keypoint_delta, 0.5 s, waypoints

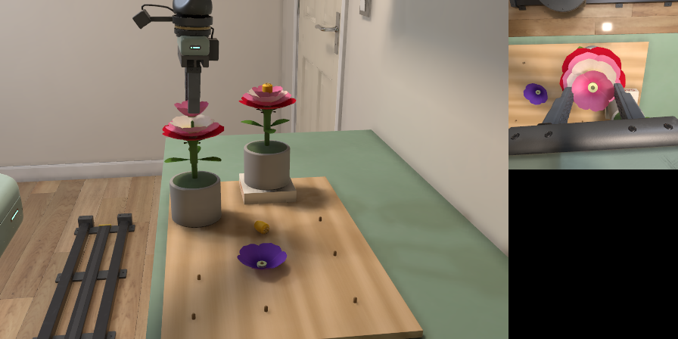R -113 249 956, -5 100 0, -19 0 98, 57. Base. Camera 1275, 0 37 93, 100 0 0

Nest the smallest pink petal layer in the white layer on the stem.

R499507498501499506502499497 B500500500
